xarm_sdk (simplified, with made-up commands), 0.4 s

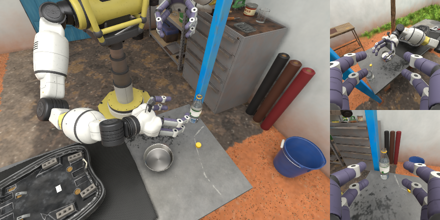R 814 -164 208, 5 95 -32, 100 -6 0, 108, tips 29 -67 235, 29 67 234, -29 67 234, -29 -66 234. L 584 29 476, 57 -68 -47, -80 -58 -12, 108, tips 29 67 234, 29 -67 234, -29 -67 234, -29 67 234. Camera 1187 -604 868, -47 47 -75, 67 74 4
right.set_servo_cartesian([814.2, -164.5, 207.9, -179.6, -71.2, 86.4])
right.set_gripper_position(457)
right.move_thumb(29.5, -67.2, 234.7)
right.move_index(29.5, 66.8, 234.3)
right.move_middle(-29.5, 66.8, 234.3)
right.move_ring(-29.5, -66.3, 234.3)
left.set_servo_cartesian([583.7, 28.6, 476.4, -165.0, -61.2, -67.3])
left.set_gripper_position(457)
left.move_thumb(29.5, 67.0, 234.4)
left.move_index(29.5, -67.0, 234.3)
left.move_middle(-29.5, -67.0, 234.3)
left.move_ring(-29.5, 66.6, 234.4)

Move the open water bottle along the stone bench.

right.set_servo_cartesian([824.9, -92.1, 151.3, -180.7, -71.1, 92.1])
right.set_gripper_position(462)
right.move_thumb(29.5, -67.6, 234.7)
right.move_index(29.5, 68.0, 234.3)
right.move_middle(-29.5, 68.0, 234.3)
right.move_ring(-29.5, -67.6, 234.3)
left.set_servo_cartesian([583.3, 28.8, 476.9, -165.1, -61.4, -67.3])
left.set_gripper_position(462)
left.move_thumb(29.5, 67.6, 234.4)
left.move_index(29.5, -68.2, 234.2)
left.move_middle(-29.5, -68.2, 234.2)
left.move_ring(-29.5, 68.0, 234.2)
